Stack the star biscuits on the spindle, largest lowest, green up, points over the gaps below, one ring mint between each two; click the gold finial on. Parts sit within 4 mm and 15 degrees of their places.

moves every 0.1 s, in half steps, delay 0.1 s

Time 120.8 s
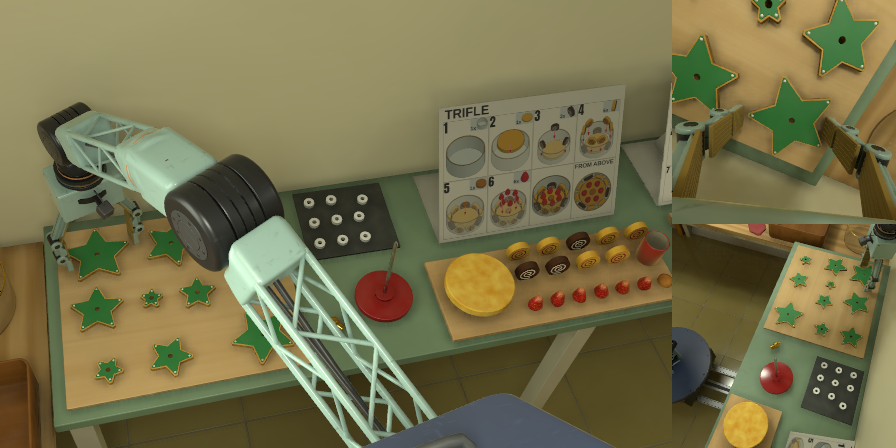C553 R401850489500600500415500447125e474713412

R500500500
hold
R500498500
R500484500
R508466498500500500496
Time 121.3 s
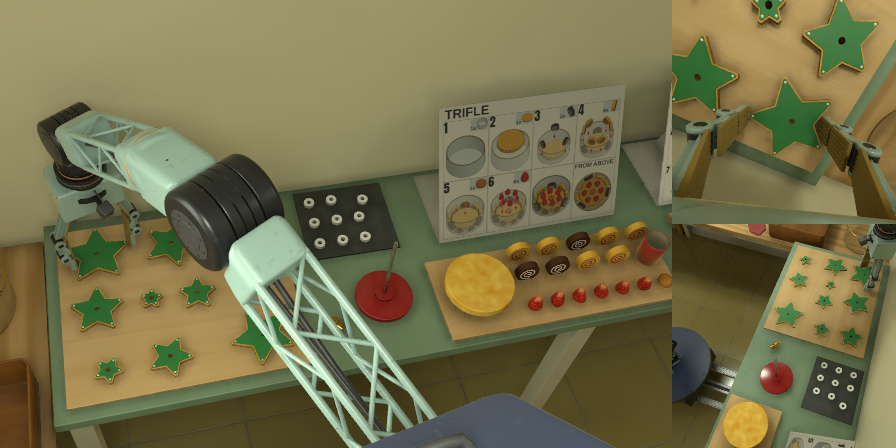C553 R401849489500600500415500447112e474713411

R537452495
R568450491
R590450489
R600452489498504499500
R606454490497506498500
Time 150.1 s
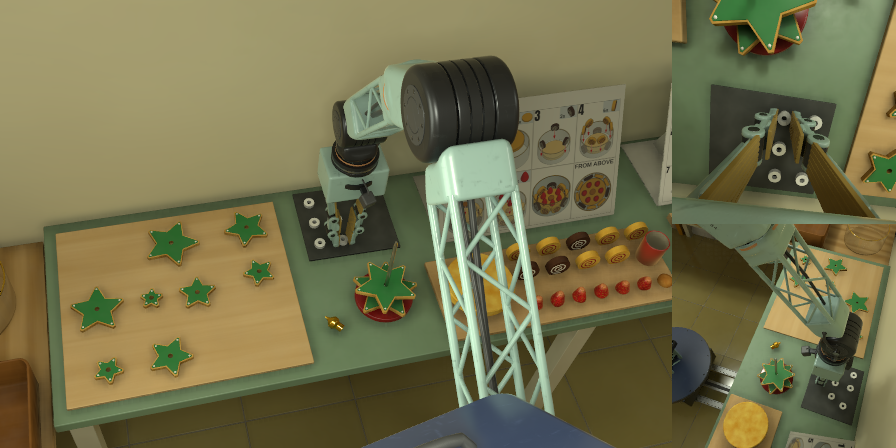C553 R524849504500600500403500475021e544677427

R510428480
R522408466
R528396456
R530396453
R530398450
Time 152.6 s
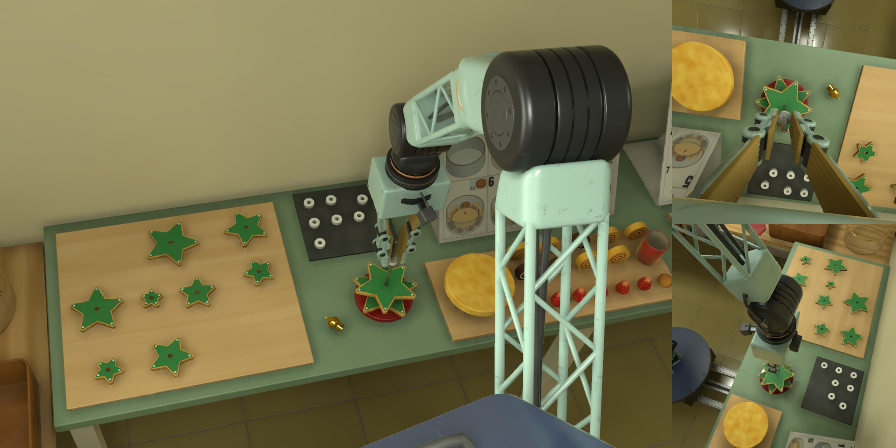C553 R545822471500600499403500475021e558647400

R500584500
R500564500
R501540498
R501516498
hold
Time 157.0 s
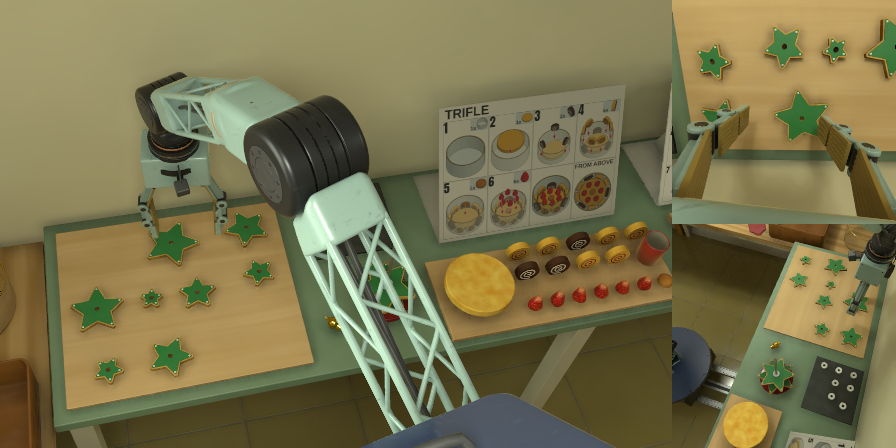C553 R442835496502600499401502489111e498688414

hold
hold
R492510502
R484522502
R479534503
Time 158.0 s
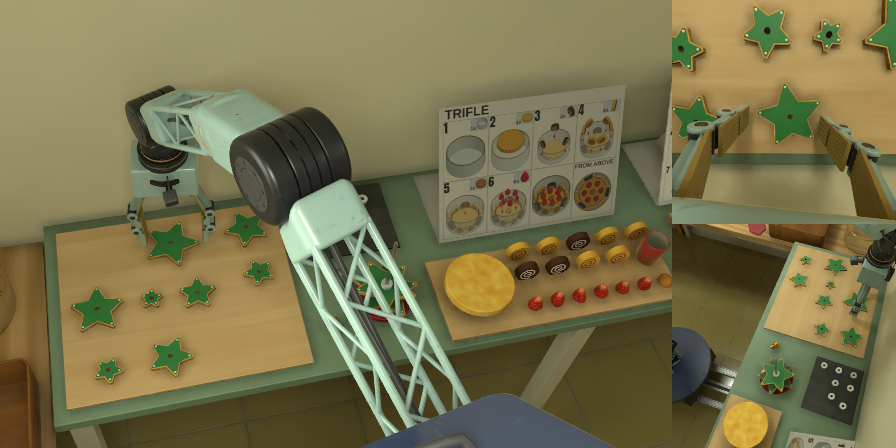C553 R437846497501600500401501489111e494697418

R500514500
hold
R500498500
hold
R500500500500502500484
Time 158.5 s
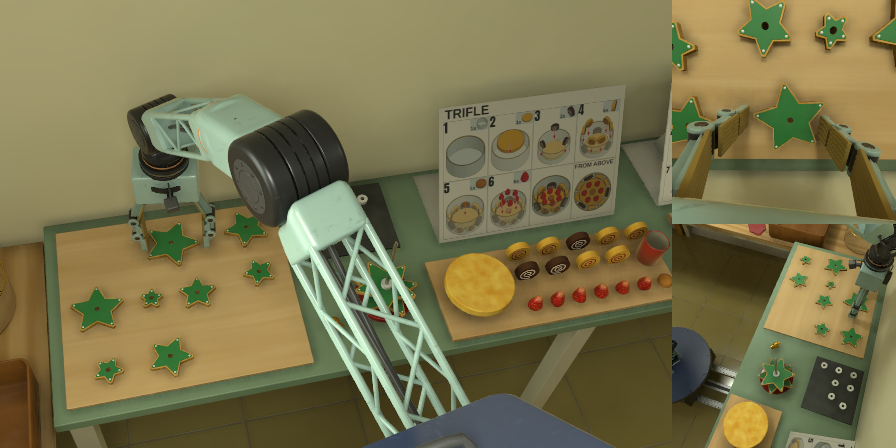C553 R437849497500600500401500489111e493697418

R500500500
hold
hold
R500496500500500500496
R503482499
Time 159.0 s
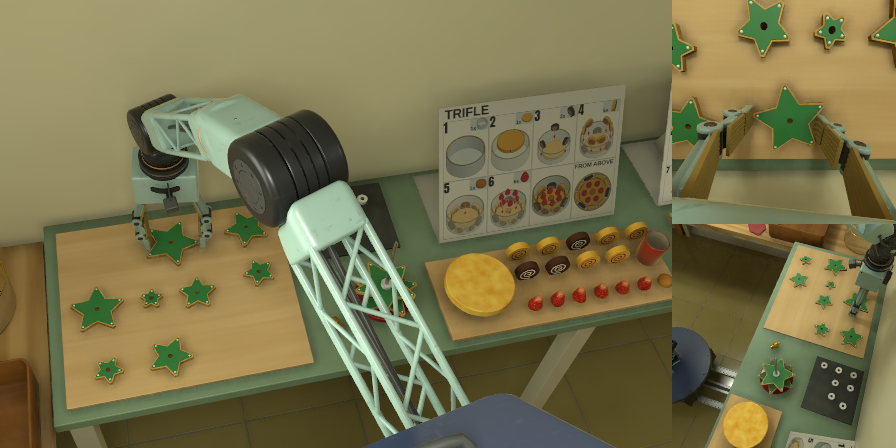C553 R437849497500600500401500490097e493697418

R508464498
R536446492
R565440485
R590436479497498501500
R598438478497496501500
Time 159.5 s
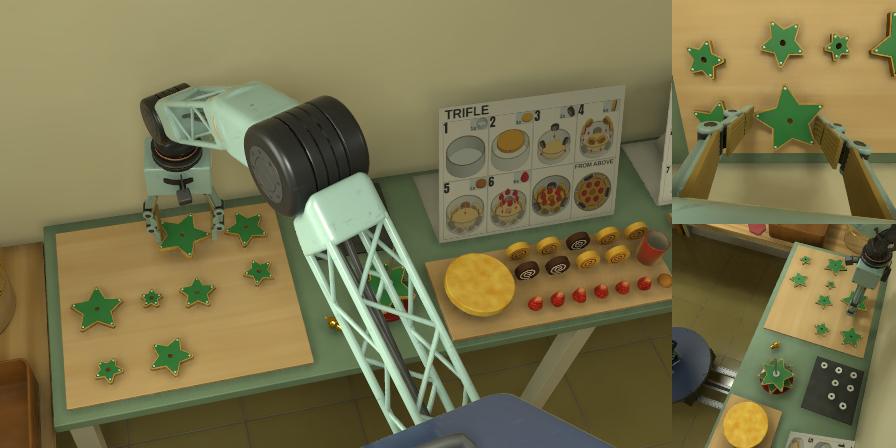C553 R449836494499600502401499489097e503683413

R599442476497496498500
R599442476496496495500
R600442479496496495500
R601442480496494495500
R600442479
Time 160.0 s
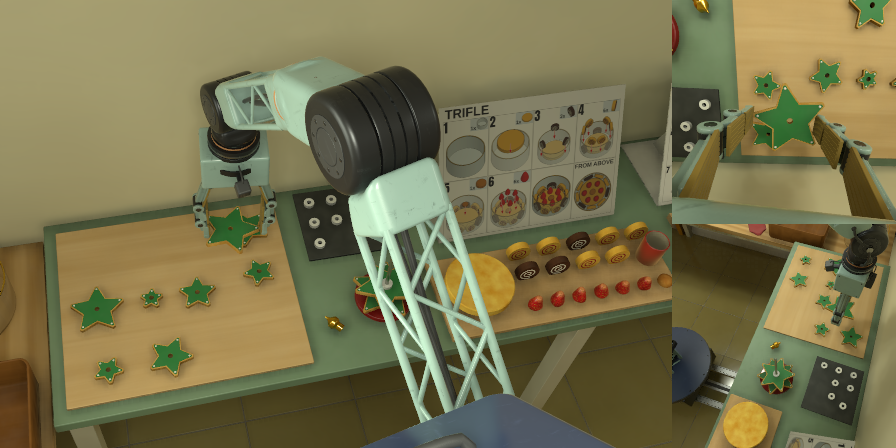C553 R474821488499600502401499485097e520663406

R598442478498494496500
R601442477498494496500
R601442477495494497500
R602446478495496497500
R603450476495494497500
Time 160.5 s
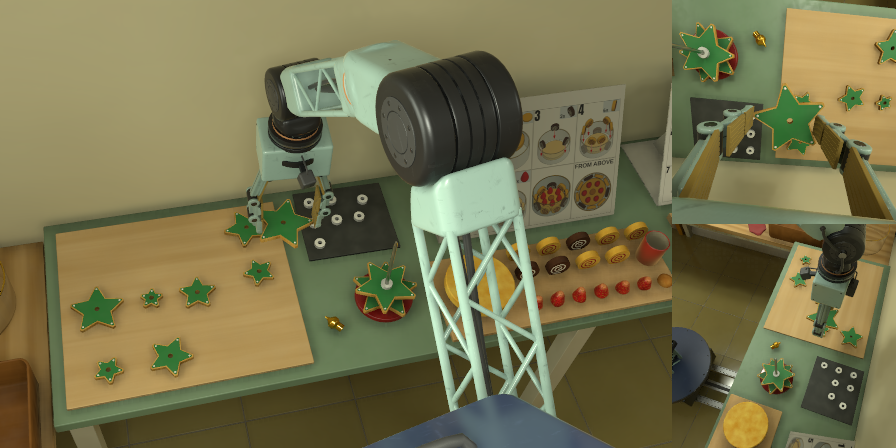C553 R500807482498600501402499480097e537648396

R609458475498494496500
R611468476498496496500
R613482476498496496500
R615492474
R613498476498498496500
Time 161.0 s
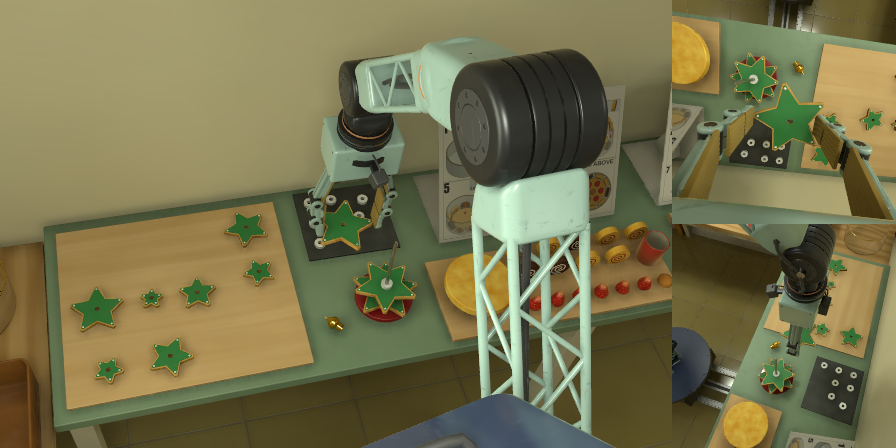C553 R528799475498600501403498476097e553639387

R608502477
R586502482
R558502488
R528502494
hold
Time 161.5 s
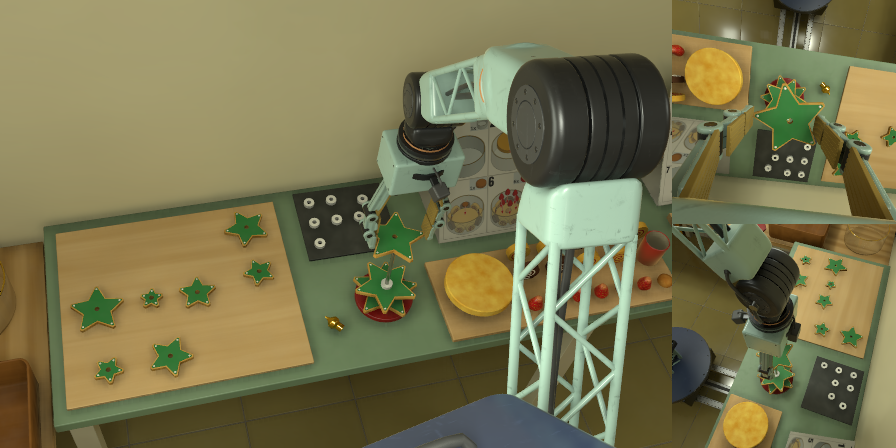C553 R547800471499600500403499476097e563635384

hold
hold
R501508503500498500500
R501520503500494500500
R501534503
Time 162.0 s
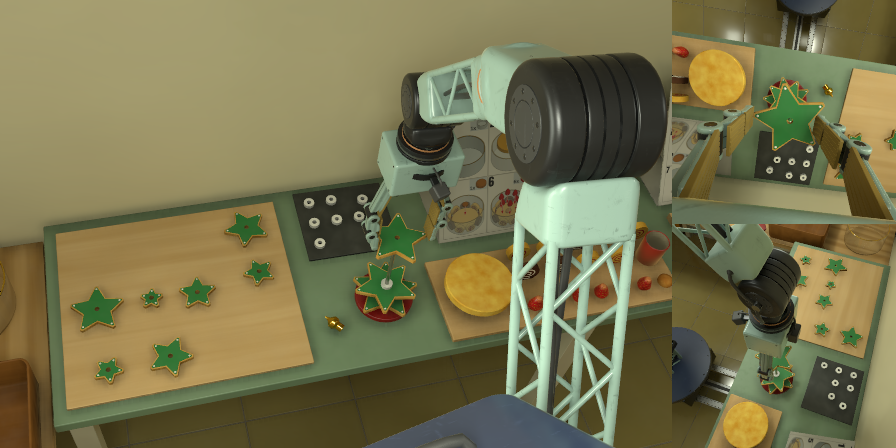C553 R547801471500600500403500474097e562637386

R500546500
R500564500
R500580500
R500588500
R500588500
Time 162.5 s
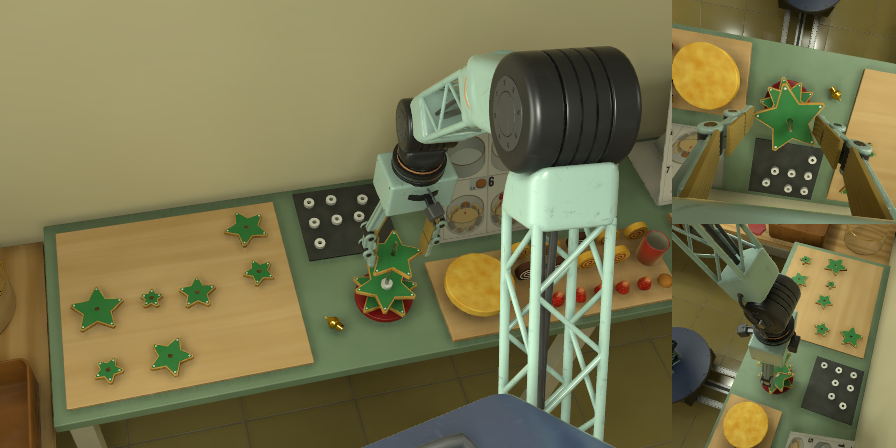C553 R547819471500600499404500473097e560644397

R500584500
R500580500
R501560498
R500536500
R500516500
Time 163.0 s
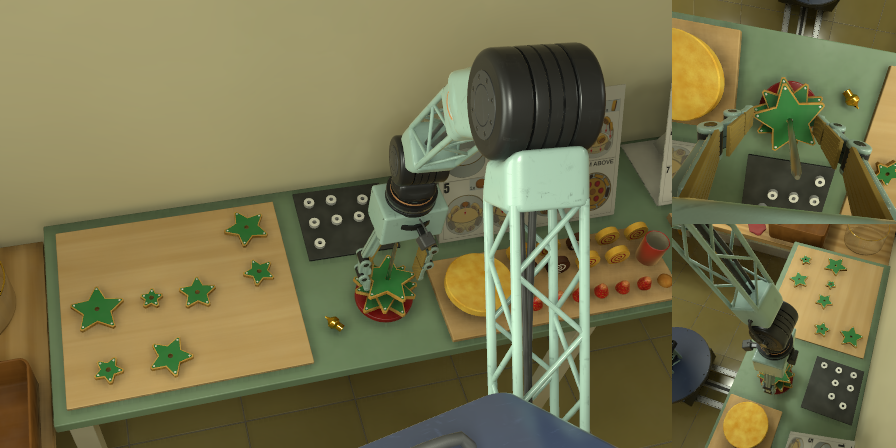C553 R547837471500600500404500473097e558653408

hold
hold
R500500500500500500510
hold
hold
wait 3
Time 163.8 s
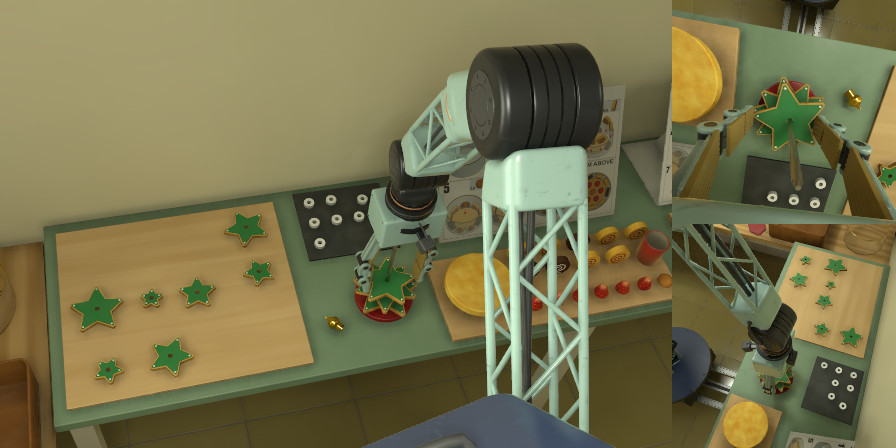C553 R547837471500600500404500473097e558653408

hold
hold
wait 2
R500496500
R500484500
R496472502
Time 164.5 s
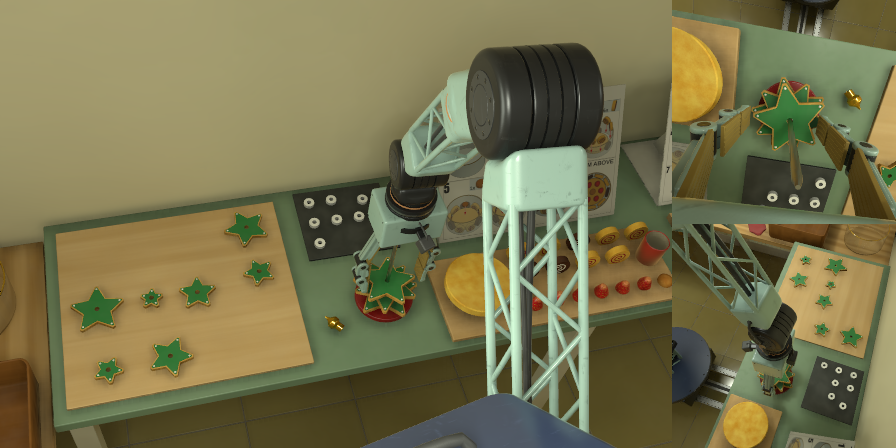C553 R547836471500600500404500473107e558653407

R483472515
R464482529
R443496547
R429506559500502500500
R423512567
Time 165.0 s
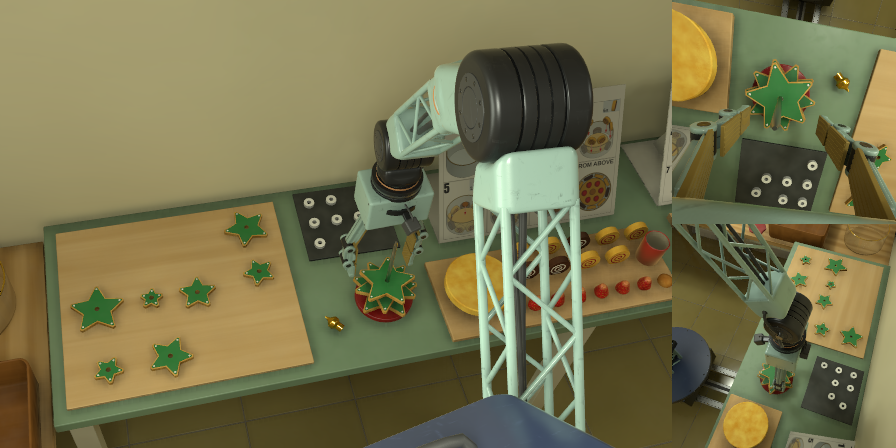C553 R537832480501600500404500474107e553655409

R420512568502502501500
R423510564502502501500
R428510560
R445508548503502502500
R463506531
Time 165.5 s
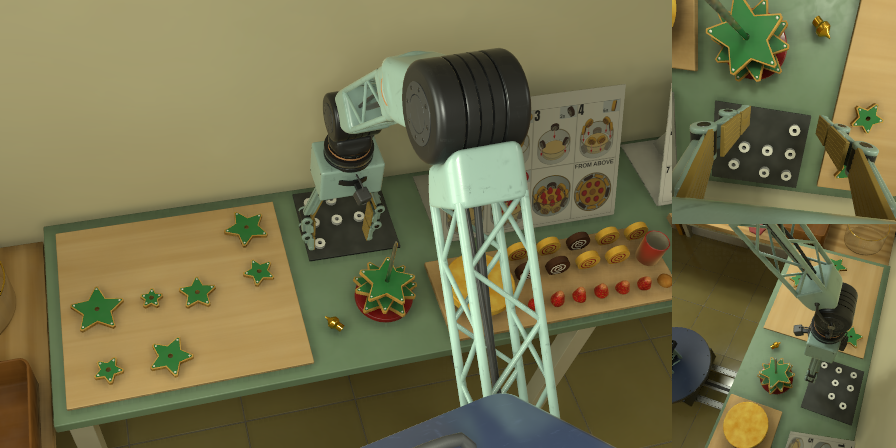C553 R518835496502600498403501475107e541666417

R483502515
hold
hold
hold
R496508502502500501460
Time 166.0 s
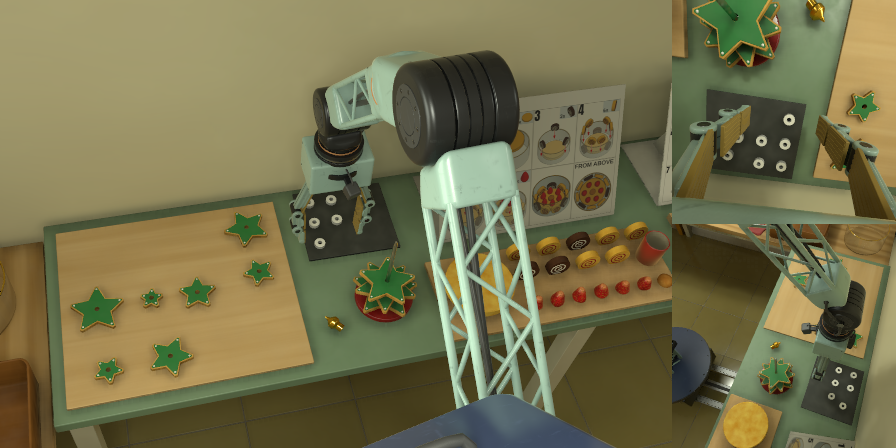C553 R516835498500600500403500476107e541667418

R491514506500500500460
R488520511500500500460
R488520511500500500460
R489520510502500501460
R489522510502500501465
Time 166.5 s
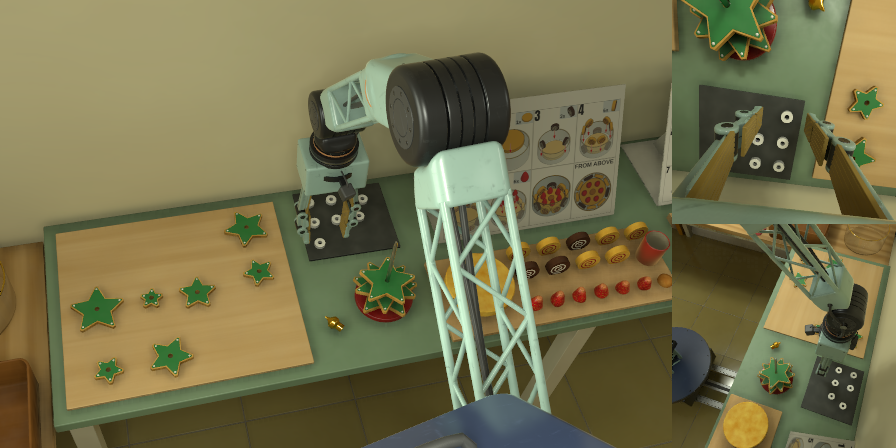C553 R513839500500600500403500476055e539671421

R491524506
R494524506
R496526502
R499526502
R500526500
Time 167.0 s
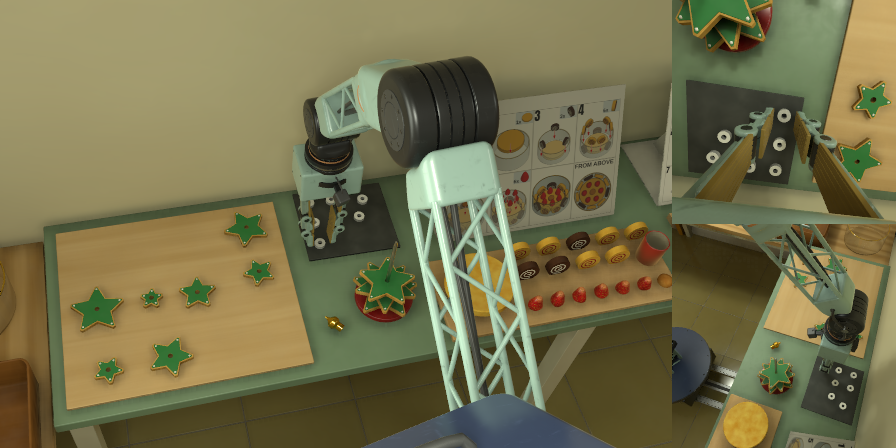C553 R512846501500600500403500476035e537675424

R500520500
R501512498
hold
hold
hold
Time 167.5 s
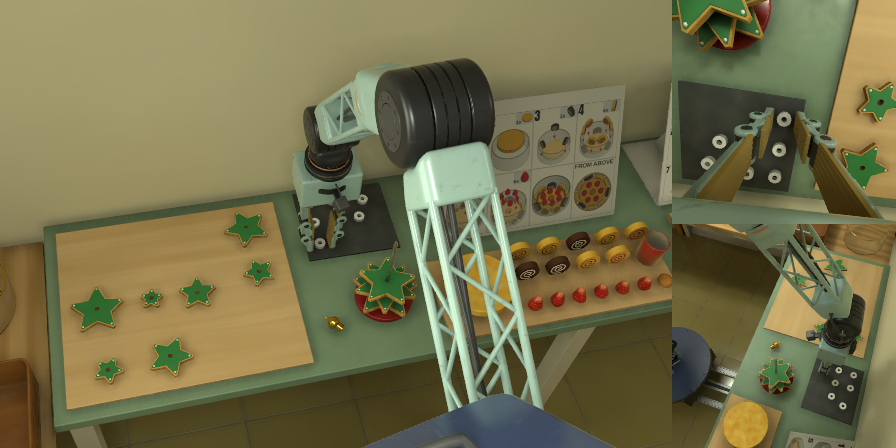C553 R512849501500600501403500476035e537677425

R499500502500500500484
hold
hold
hold
hold
R500500500500500500495
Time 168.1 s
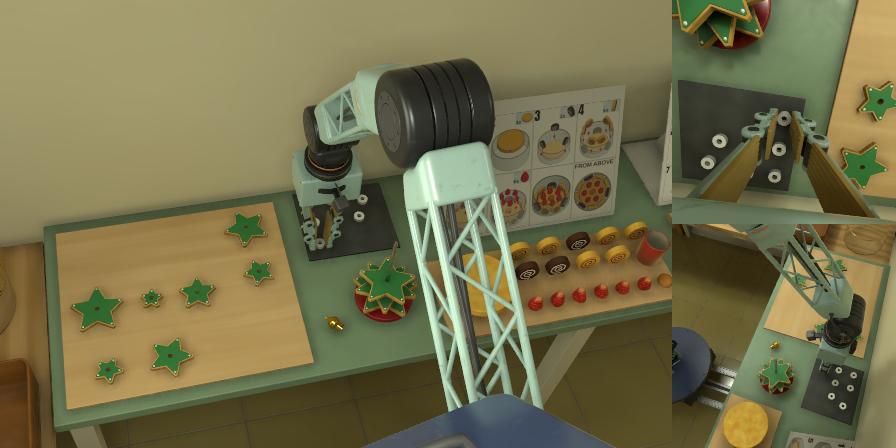C553 R512849501500600500403500476021e537677425

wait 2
R500498500
R501484498
R504464498
R511432490
R519410481
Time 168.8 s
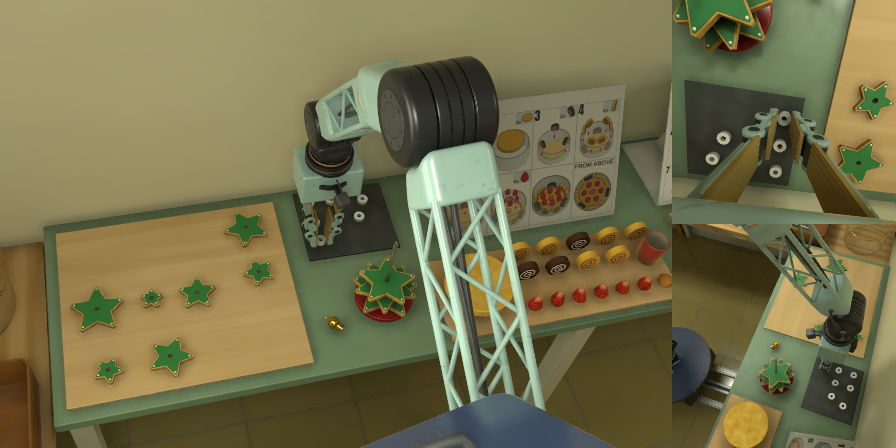C553 R513842501500600501403500476021e538672422

R526398474
R529396474
R530398472496500500500
R533398471
R540404464
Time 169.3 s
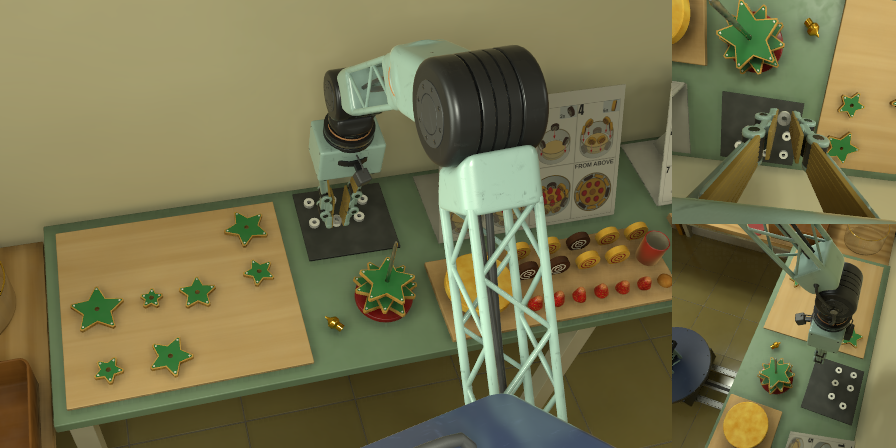C553 R520815494499600502403500476021e546654406

R547414457
R559432445
R571450434
R577472429
R576490430
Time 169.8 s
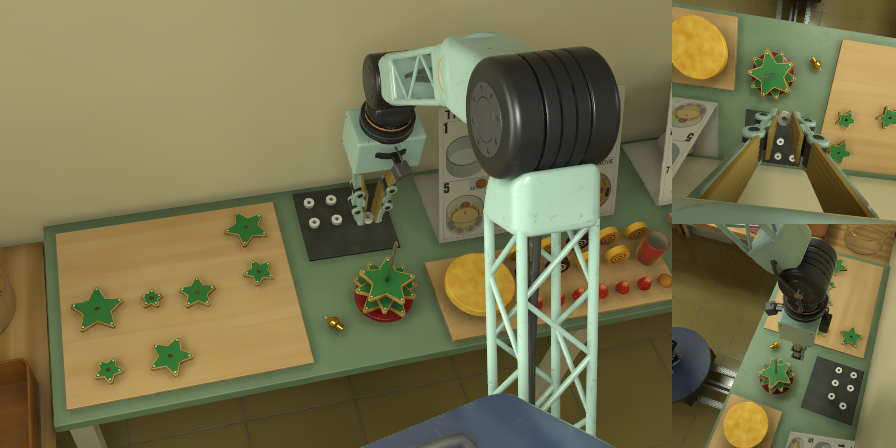C553 R536799479499600502403499476021e557639389

R561502447
R541502462
R519502481
hold
hold
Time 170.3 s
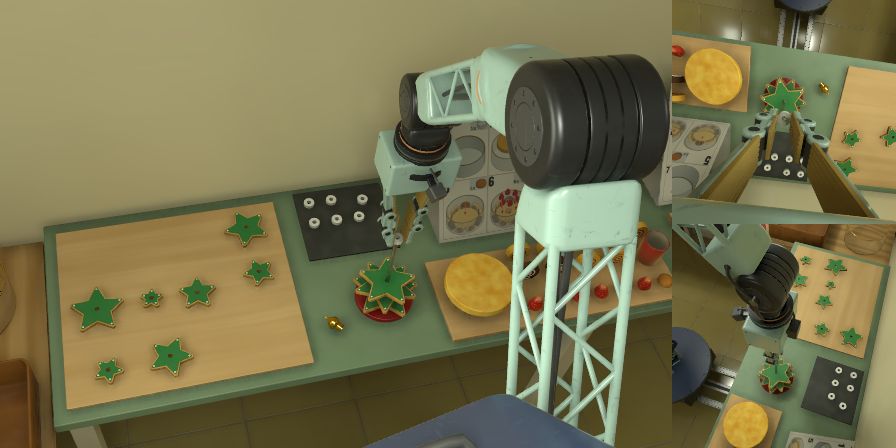C553 R545799471499600501403499476021e562635384

hold
R502508501
R501518503
R501530503
R499542502
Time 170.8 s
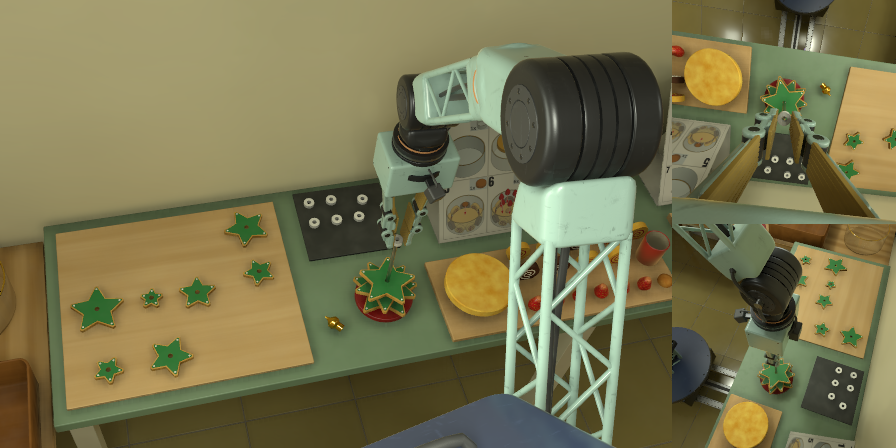C553 R545802471500600500403500476021e561637386

R500560500
R500576500
R500584500
R500584500
R500582500
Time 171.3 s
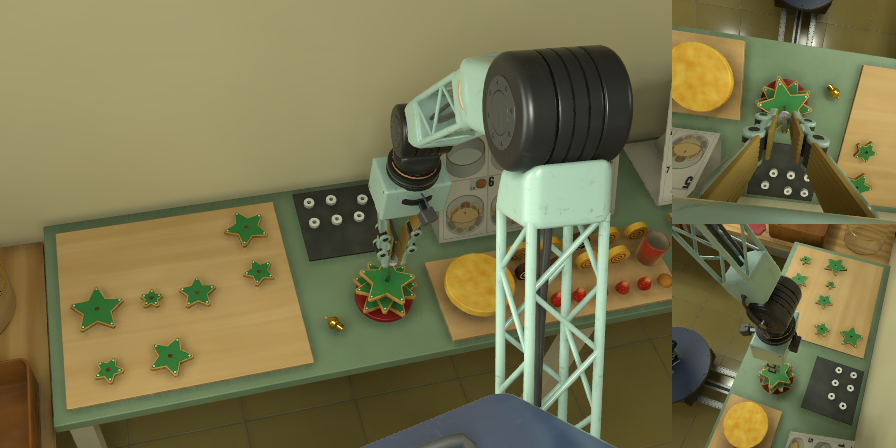C553 R545822471500600499403500476021e559645398

R500576500
R500558500
R500534500
R500512500
hold
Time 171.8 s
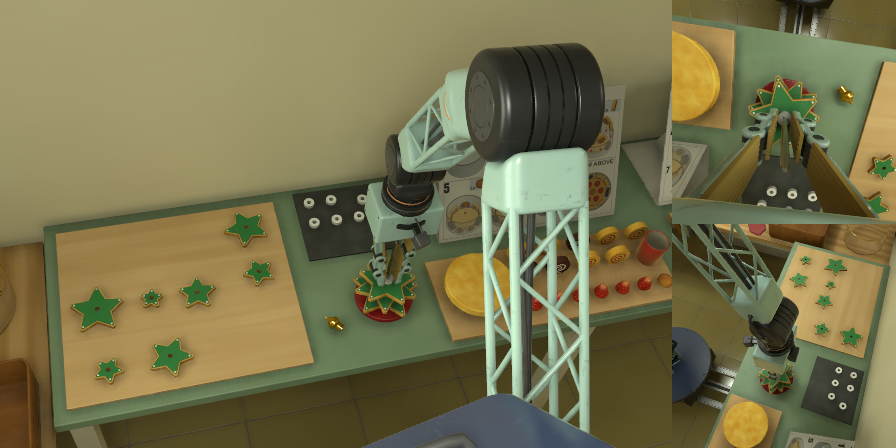C553 R545834471500600500403500476021e557652406

hold
R500502500500500500540
R500502500500500500540
R500502500500500500540
R500502500500500500540
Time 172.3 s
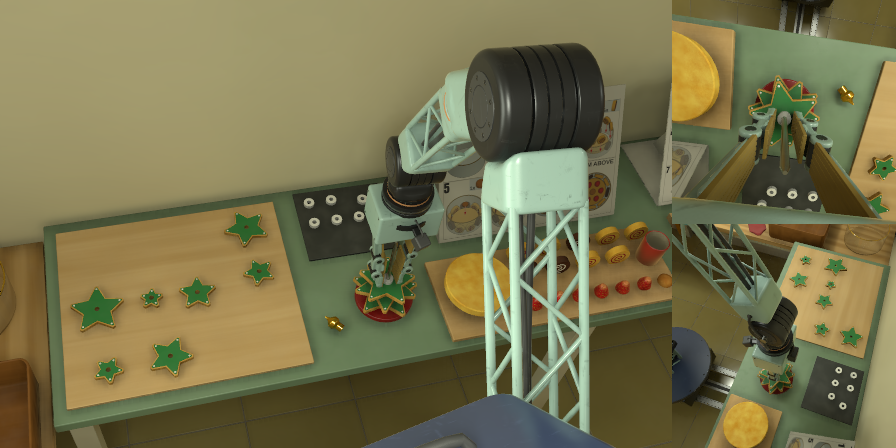C553 R545834471500600500403500476040e557652406

R500500500500500500540
R500500500500500500540
R500500500500500500534
hold
hold
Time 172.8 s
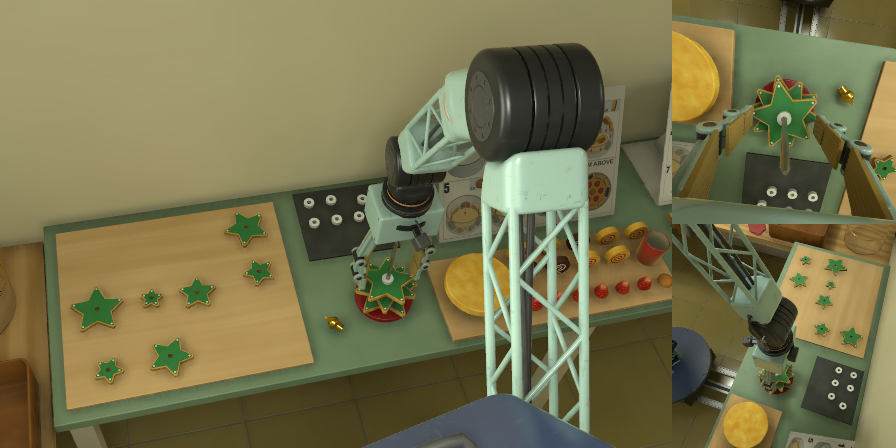C553 R545834471500600500403500476104e557652406

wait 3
R500490500
R499472502
R494462517
R482466546
R459480559
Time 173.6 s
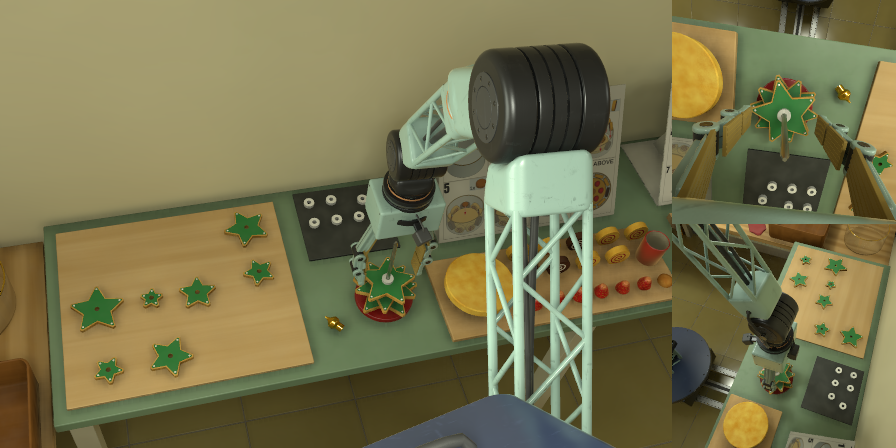C553 R544829474500600501403500476104e557650404

R430492550
R405498525
R391506499500498500500
R386508481502496501500
R385508475502496501500
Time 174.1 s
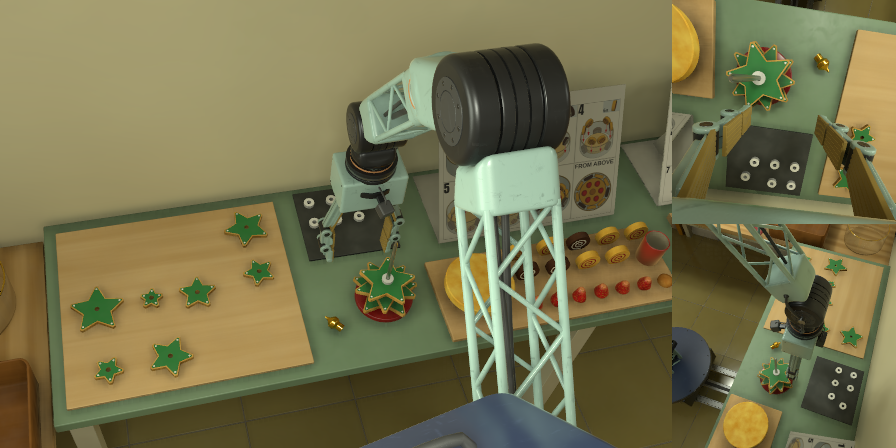C553 R523827481501600499403500475104e543654406

R388508475502494501500
R387508476501492503500
R385508475500492504500
R388508475500492504500
R387508476501492503500
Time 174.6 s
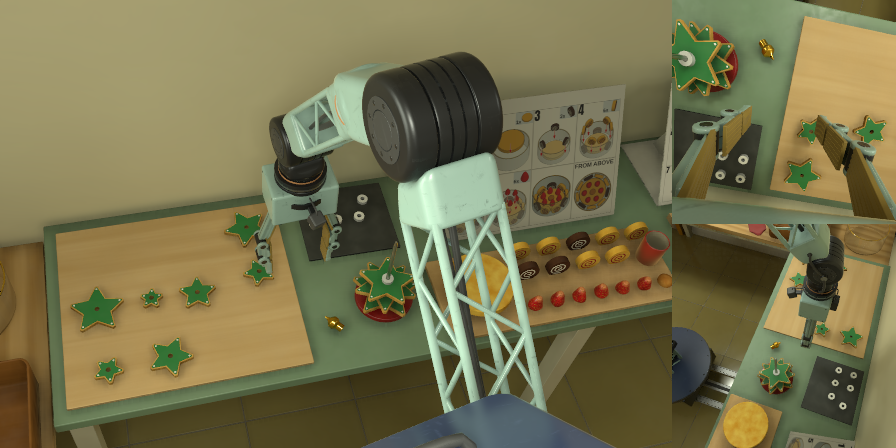C553 R494829474501600500405501470104e526658403

R388508475501492503500
R386508474500492504500
R388508475500490504500
R387508476500490504500
R388508475501490503500
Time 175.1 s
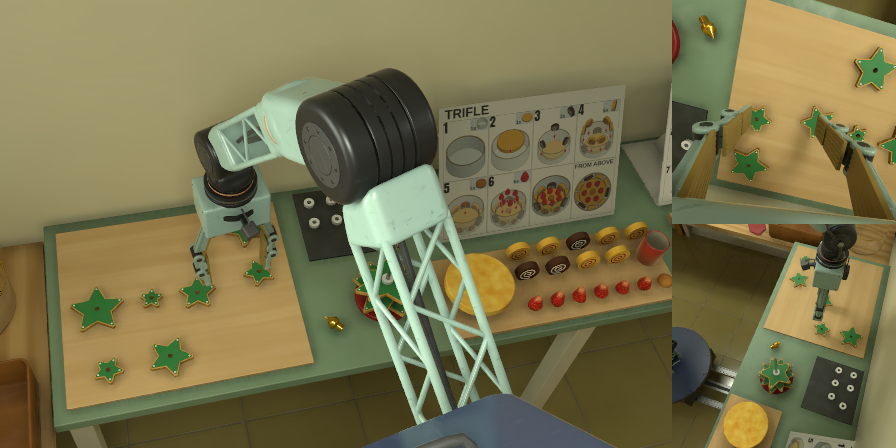C553 R465831468501600500407501462104e509663399

R388508478501490503500
R387508476500492504500
R387510476500492504500
R387510476500492504500
R388508475501494503500
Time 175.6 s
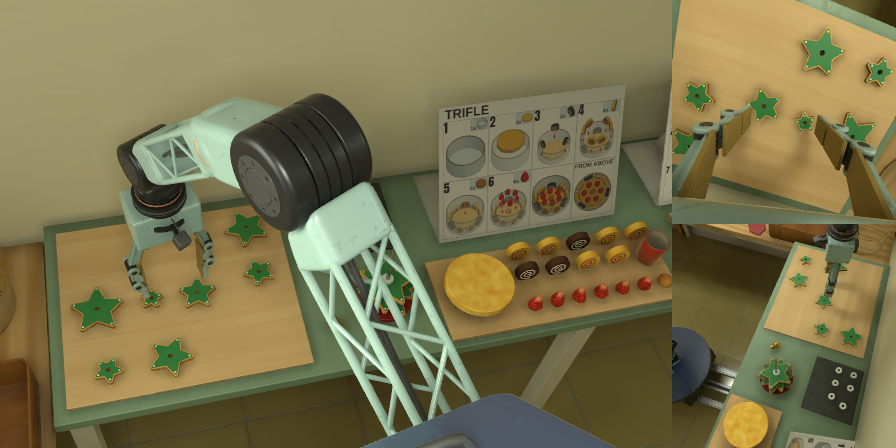C553 R435833462501600500411501455104e492672395

R391508477501494503500
R403506480
R429504485
R460504491500498504500
R485502497
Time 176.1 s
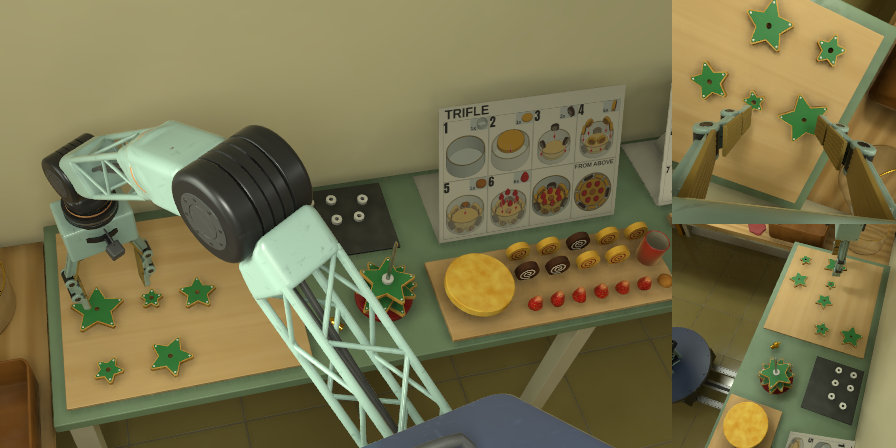C553 R412835457502600500412502452104e480680392

hold
hold
hold
R491508499
R482518498
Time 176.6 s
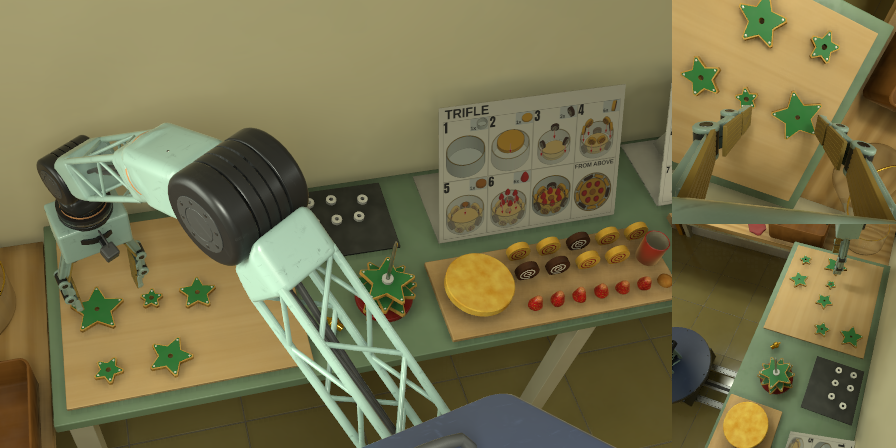C553 R411835457500600500413500451104e480680392

R475532498
R477540499
R481544500502500501500
R489544498
R497536498
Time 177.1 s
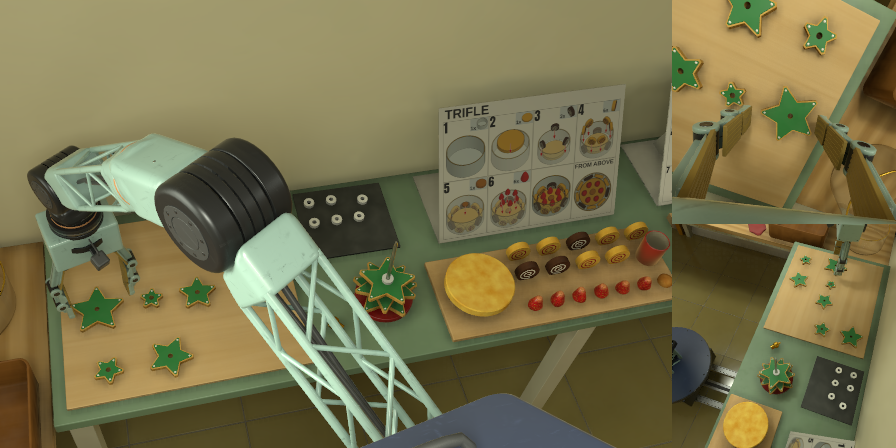C553 R406844457501600500413500451104e474688394

R500526500
R500512500
hold
hold
hold
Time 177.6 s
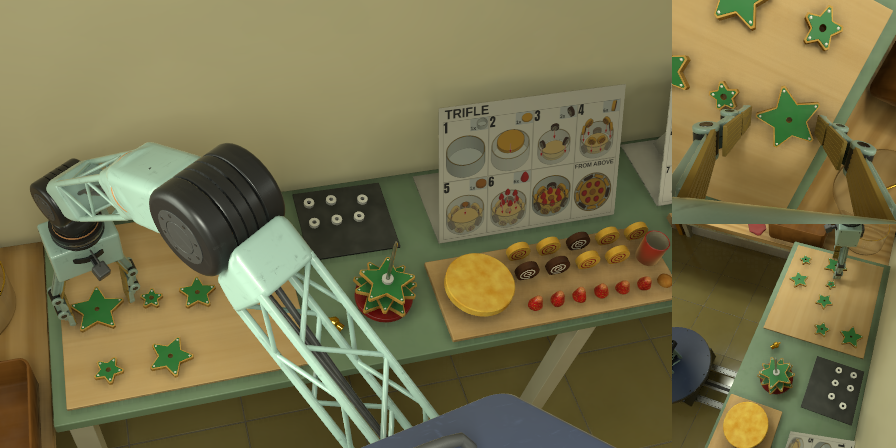C553 R405849456500600500413500451104e474690395

R500500500500500500483
hold
hold
hold
R500498500
R502482501500500500496
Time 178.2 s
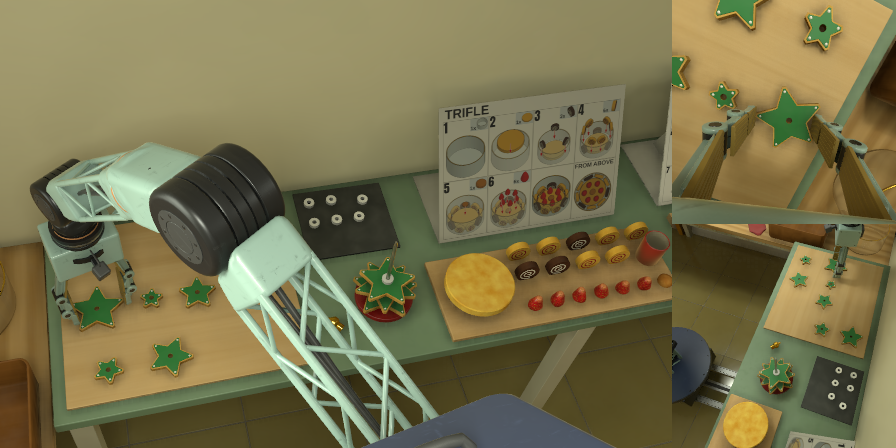C553 R405849456500600500413500451089e474690395

R509464501
R540450504
R571448508
R598450511497498501500
R607452512498496499500
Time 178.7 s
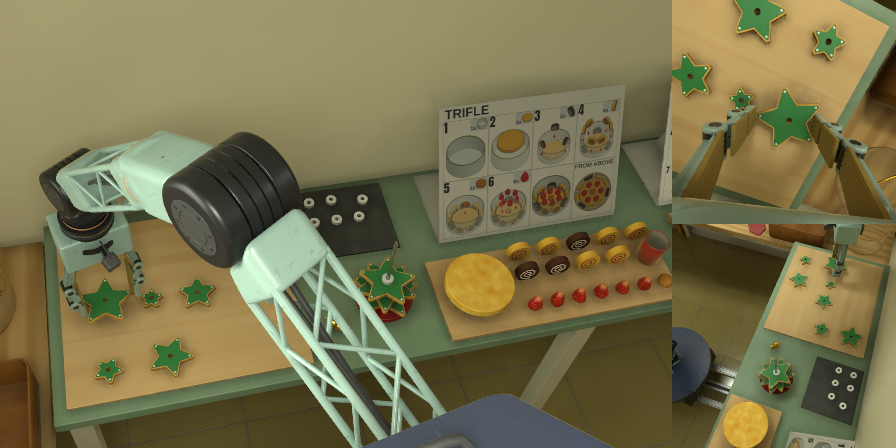C553 R415839458499600501413500451089e484677393

R610454514498492496500
R608454513498492496500
R610454514498490496500
R611456512498490496500
R611456512499488494500
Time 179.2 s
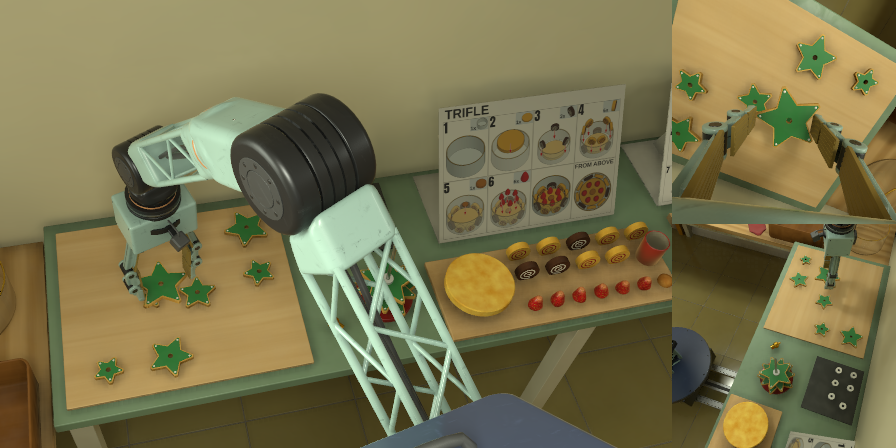C553 R443827461498600501417498445089e503661392

R609456511499488494500
R608454513499488494500
R610454514498488496500
R610454514498488496500
R611454512498488496500
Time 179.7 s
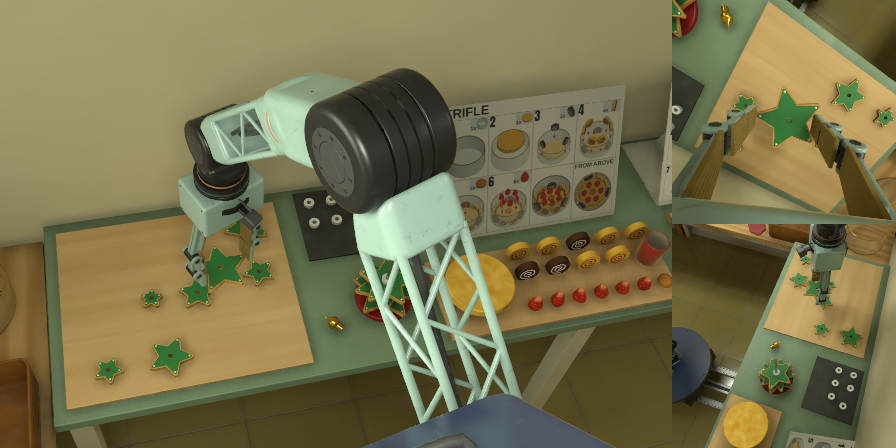C553 R471815464498600501423499436089e522649390

R610454514498488496500
R610456514499488494500
R610458514499490494500
R613462514499490494500
R616466516498490496500
